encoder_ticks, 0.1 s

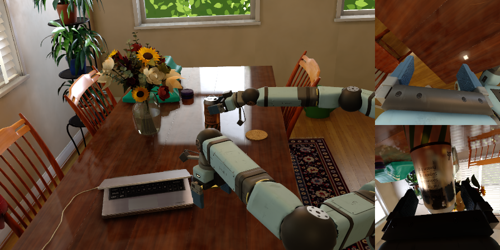R joints 94 -7 -95 36 -115 23 -146, 913 122 904, 82 47 -33, -50 87 0, 94. L joints 23 112 -15 113 112 -91 16, 397 586 920, 0 0 -100, 0 -100 0, 94. Torso joints 16. Camera -342 1194 1606, 73 -53 -43, -61 -79 -6
3119,1971,962,2459,739,2308,389,94,2314,3322,1876,3333,3325,1014,2227,94,16

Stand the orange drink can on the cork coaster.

3106,1930,978,2376,806,2294,293,94,2314,3322,1876,3333,3325,1015,2227,94,16
